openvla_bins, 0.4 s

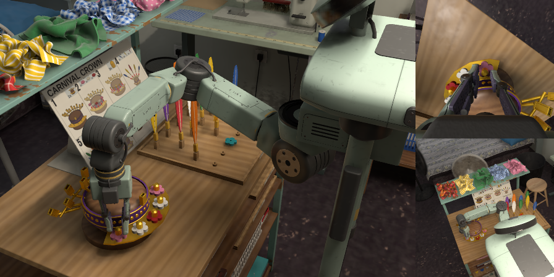R -209 195 1093, 0 83 56, -100 5 -8, 23. Base. Camera 874, 1 -83 -56

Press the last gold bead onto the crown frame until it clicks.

128 133 131 126 127 129 49 128 128 128
